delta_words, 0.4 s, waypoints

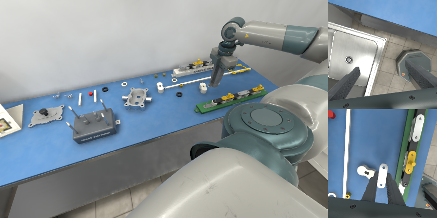R 267 444 561, 1 100 1, 33 1 -94, 22. L -617 224 -124, 0 100 0, 72 0 70, 128. Base. Head -44 49. Camera 531, 0 76 65, 100 0 0

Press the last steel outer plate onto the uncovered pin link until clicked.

R left 25 down 9 near 93 tipnear 1 close 21 L right 0 B500500500 E501500
